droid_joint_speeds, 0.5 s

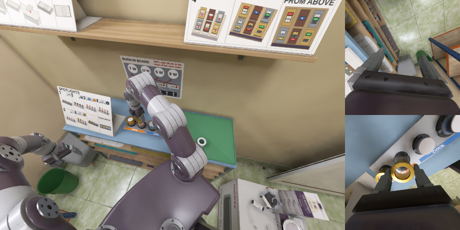R joints 4 45 19 77 0 40 -100, 529 -218 114, -1 0 -100, -99 -12 1, 59. L joints 5 45 17 76 0 42 -5, 536 229 129, 0 0 -100, 0 100 0, 94. Torso joints 749. Base. Head -42 53. Camera -1 -50 817, 45 -41 -80, -67 -74 0

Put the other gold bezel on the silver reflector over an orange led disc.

[0.00, 0.05, 0.01, -0.03, 0.00, -0.03, 0.00, 0.46, 0.00, 0.00, 0.00, 0.00, 0.00, 0.00, 0.00, 0.00, 0.000, 0.000, 0.000, 0.000, 0.00, 0.00]
